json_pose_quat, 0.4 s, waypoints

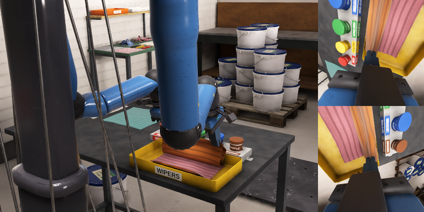R 500 -92 957, 33 0 -94, 94 0 33, 2. L 499 106 957, 33 0 -94, -94 -1 -33, 2. Base. Camera -625 -705 1485, 76 58 -30, 60 -80 -3
{"right": {"position": [0.500, -0.092, 0.957], "rotation": [0.119, 0.696, 0.698, 0.118], "gripper": 0.002}, "left": {"position": [0.499, 0.106, 0.957], "rotation": [0.119, -0.699, 0.695, -0.119], "gripper": 0.002}, "base": [0.000, 0.000, 0.000]}

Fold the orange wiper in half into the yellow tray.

{"right": {"position": [0.477, -0.093, 0.938], "rotation": [0.156, 0.689, 0.691, 0.154], "gripper": 0.000}, "left": {"position": [0.475, 0.106, 0.938], "rotation": [0.155, -0.691, 0.689, -0.155], "gripper": 0.001}}
